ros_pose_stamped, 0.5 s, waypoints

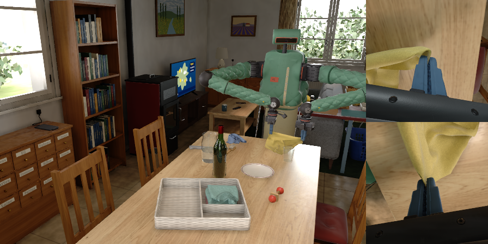R 557 24 104, 0 0 -100, 100 5 0, 2. L 555 237 89, 0 0 -100, 34 94 0, 2. Base. Camera 2655 321 811, -87 -40 -30, -42 91 0
right_pose: {position: {x: 0.5571, y: 0.0243, z: 0.1040}, orientation: {x: 0.690, y: 0.724, z: 0.002, w: 0.001}}
right_gripper: {position: 0.0022}
left_pose: {position: {x: 0.5551, y: 0.2374, z: 0.0890}, orientation: {x: -0.170, y: -0.985, z: 0.001, w: 0.001}}
left_gripper: {position: 0.0021}
base: {forward: 0.0000, left: 0.0000, turn_left: 0.000}

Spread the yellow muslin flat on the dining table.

right_pose: {position: {x: 0.5555, y: 0.0162, z: 0.1229}, orientation: {x: 0.688, y: 0.726, z: -0.001, w: 0.002}}
right_gripper: {position: 0.0024}
left_pose: {position: {x: 0.5547, y: 0.2324, z: 0.1129}, orientation: {x: -0.086, y: -0.996, z: -0.001, w: 0.000}}
left_gripper: {position: 0.0000}
